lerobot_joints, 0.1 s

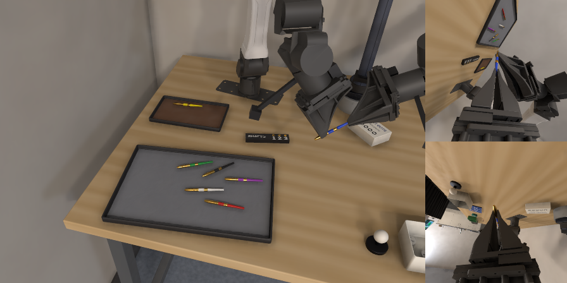R joints 34 4 103 54 56 -86, 331 -44 926, -9 61 -79, -82 -49 -29, 5. L joints 51 -24 148 -9 75 -79, 295 11 948, 36 -84 -40, 44 -23 87, 3. Camera 958 12 1398, -69 -33 -64, -43 90 0
{"right_j1.pos": 34.5, "right_j2.pos": 4.3, "right_j3.pos": 102.7, "right_j4.pos": 53.6, "right_j5.pos": 56.4, "right_j6.pos": -85.8, "right_grip.pos": 7, "left_j1.pos": 50.6, "left_j2.pos": -24.1, "left_j3.pos": 147.6, "left_j4.pos": -8.8, "left_j5.pos": 75.4, "left_j6.pos": -78.5, "left_grip.pos": 4}

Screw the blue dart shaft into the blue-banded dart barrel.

{"right_j1.pos": 34.5, "right_j2.pos": 4.3, "right_j3.pos": 102.7, "right_j4.pos": 53.7, "right_j5.pos": 56.3, "right_j6.pos": -85.8, "right_grip.pos": 1, "left_j1.pos": 50.6, "left_j2.pos": -24.1, "left_j3.pos": 147.6, "left_j4.pos": -5.0, "left_j5.pos": 75.2, "left_j6.pos": -100.8, "left_grip.pos": 1}
